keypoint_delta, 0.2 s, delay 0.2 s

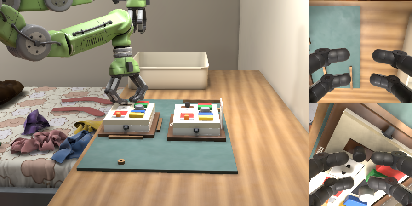R -90 364 1304, 8 98 -15, 88 0 47, 26, tips 19 -21 131, 18 21 130, -18 17 130, -18 -17 130. L -66 171 1577, 0 100 0, 10 0 99, 26, tips 18 21 131, 18 -21 131, -18 -20 130, -18 21 131. Base. Camera 430, 0 27 96, 100 2 0

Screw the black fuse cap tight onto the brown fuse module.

R500495500504501502496501498t500502501i500499500m500503500r500497500 L500500500500500504499500496i500500500m500500500r500500500 B500500500
